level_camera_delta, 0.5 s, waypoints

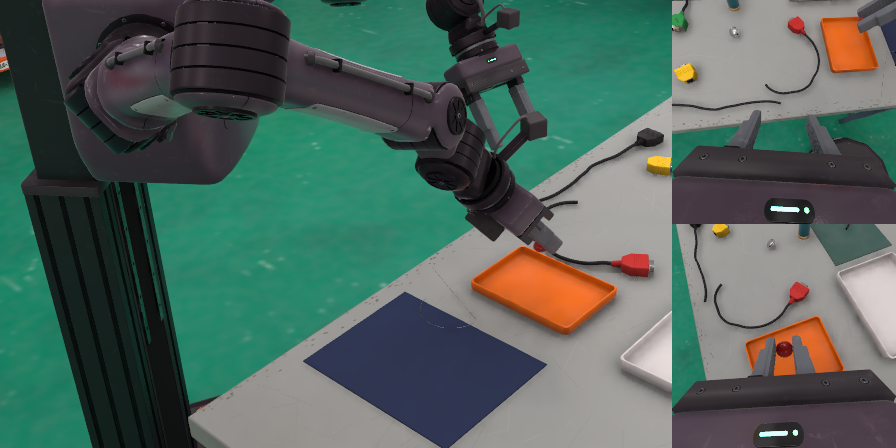R 207 683 1030, 57 77 30, 46 0 -89, 22. L 207 669 1282, 34 78 -53, -84 0 -55, 60. Base. Camera 761, -4 53 85, 100 7 0

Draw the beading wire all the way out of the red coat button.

R499499499500500500492 L499499499500500500500 B499499499
